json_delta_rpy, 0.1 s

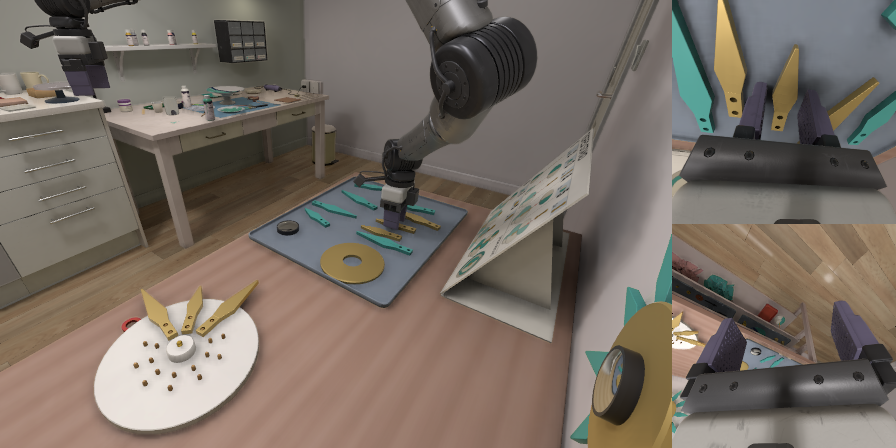R 553 -81 319, 0 0 -100, 0 -100 0, 94. L -139 189 28, 0 0 -100, -69 -73 0, 36. Base. Camera 188 863 451, -21 -83 -52, -97 23 2

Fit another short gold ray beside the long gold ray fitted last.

{"left": {"position": {"x": 0.1, "y": 0.3, "z": -2.4}}}
